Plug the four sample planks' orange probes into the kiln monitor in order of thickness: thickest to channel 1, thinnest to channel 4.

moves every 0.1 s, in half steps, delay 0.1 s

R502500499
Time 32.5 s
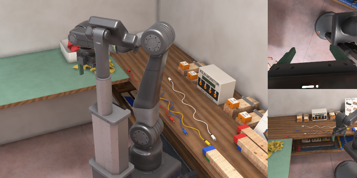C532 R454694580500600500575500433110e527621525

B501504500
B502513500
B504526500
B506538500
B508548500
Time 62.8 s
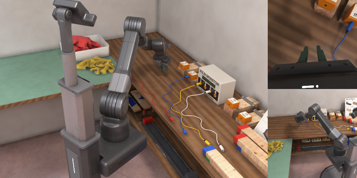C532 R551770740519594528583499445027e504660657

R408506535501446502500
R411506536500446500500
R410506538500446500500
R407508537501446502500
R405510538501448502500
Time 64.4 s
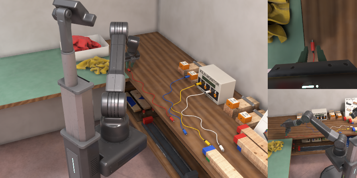C532 R494776763486594531591500541027e484671668

R503498497
hold
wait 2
R499514498
R500530500
R500534500
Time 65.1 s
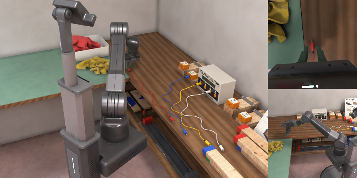C532 R494779763486594531591500541027e484672669

R499528498
R499516496
R499504498502500499473
hold
hold
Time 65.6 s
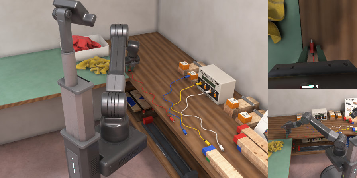C532 R494784764486594531591500541027e484675671

hold
hold
hold
R503494497
R511480496500504500500
R525466493500510500500
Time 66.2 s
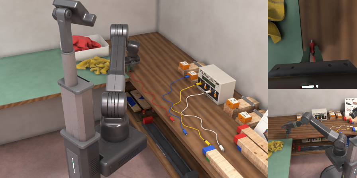C532 R494784764486594531591500541014e484675671

R558458489500524500500
R588460484500540500500
R601466483500552500500
R594476484500556500500
R588482484500558500500
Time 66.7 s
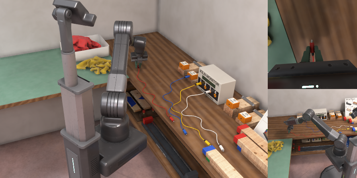C532 R512775761495594534599500513014e490669666

R586484485499558498500
R584488485499558498500
R585490487502560499500
R583492488502560499500
R585492487500560500500
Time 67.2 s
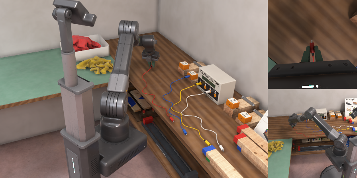C532 R534771757512594531593500464014e497669665

R589492488500558500500
R596494487500558500500
R600498488502554499500
R601504490501548497500
R580506496499534498500
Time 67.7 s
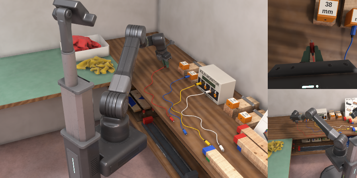C532 R562770754528594519556500417014e507677668

R549508501500516500500
R522504502500506500500
hold
hold
hold
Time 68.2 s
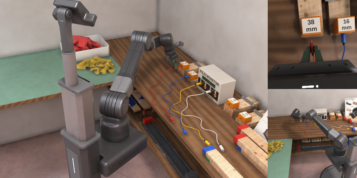C532 R574772754531594513541499409014e513685670

R505498496
R511498496
R513498500
R511498502502500499500
R511498502
